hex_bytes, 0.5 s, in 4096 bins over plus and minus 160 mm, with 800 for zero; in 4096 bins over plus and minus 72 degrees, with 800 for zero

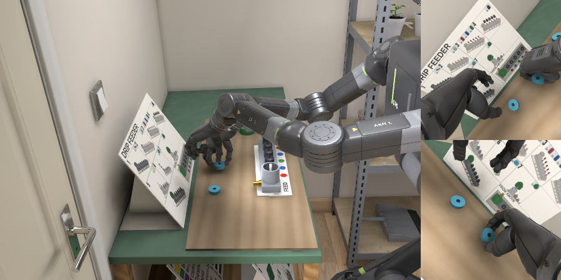R -22 802 1273, 0 100 0, -98 0 -21, 32, tips 15 22 124, 24 69 125, 6 69 125, -10 40 64, -21 39 58. L -59 697 1150, 0 100 0, 92 0 -40, 62, tips 15 -8 125, 24 -85 126, 6 -85 125, -10 -40 66, -21 -39 60. Base. Camera 843, -3 49 87, 100 7 0

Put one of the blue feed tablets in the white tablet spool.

BBC4CF5667FD7F477BD397F78217FC7F67E47FC8017E27FC8028057CA7FD8067D580080080080080080059E800800800800800800800800800800800800800800800800800800
